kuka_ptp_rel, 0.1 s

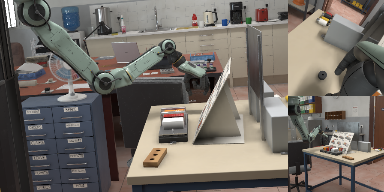R joints -27 32 83 -14 -81 38, 718 301 102, 1 17 -99, 99 -16 -1, 31, tips 19 22 149, 19 91 150, 8 52 89, -13 48 80. Torso joints 673. Base. Camera 656 -1916 557, -8 98 -20, 99 7 -9

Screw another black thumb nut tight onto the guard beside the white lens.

PTP_REL {A1 0.21, A2 1.56, A3 -4.53, A4 0.07, A5 3.09, A6 1.22}
